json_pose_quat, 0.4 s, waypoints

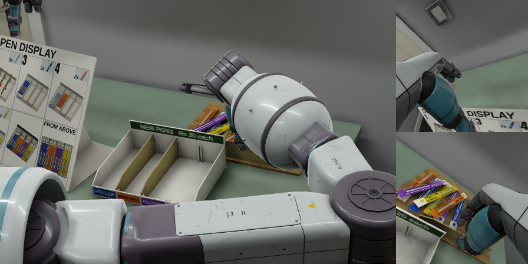R 674 -494 70, 6 -3 -100, 95 -32 7, 20, tips 21 38 153, 30 78 154, 6 79 154. L 783 6 321, 0 0 -100, -100 0 0, 119, tips 22 14 152, 30 -130 154, 6 -130 154. Base. Camera -589 -543 852, 85 10 -52, 9 -99 -5
{"right": {"position": [0.674, -0.494, 0.070], "rotation": [0.029, 0.811, 0.583, 0.017], "gripper": 0.020, "thumb": [0.021, 0.038, 0.153], "index": [0.030, 0.078, 0.154], "middle": [0.006, 0.079, 0.154]}, "left": {"position": [0.783, 0.006, 0.321], "rotation": [0.000, 0.707, -0.707, 0.000], "gripper": 0.119, "thumb": [0.022, 0.014, 0.152], "index": [0.030, -0.130, 0.154], "middle": [0.006, -0.130, 0.154]}, "base": [0.000, 0.000, 0.000]}

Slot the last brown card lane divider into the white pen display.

{"right": {"position": [0.674, -0.494, 0.057], "rotation": [0.030, 0.811, 0.584, 0.018], "index": [0.030, 0.077, 0.154], "middle": [0.006, 0.078, 0.154]}}
